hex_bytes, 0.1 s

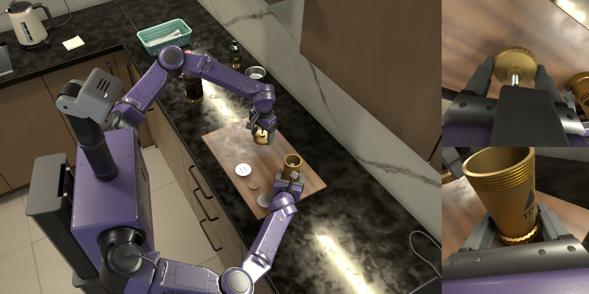R 183 1158 888, 27 34 90, 96 0 -28, 71. L 88 1117 1052, 0 100 0, 70 0 -71, 70. Base. Camera 1193, -5 74 67, 100 7 0

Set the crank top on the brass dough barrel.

80080080080080080059F80080D7CC7FF7FF572569800800800
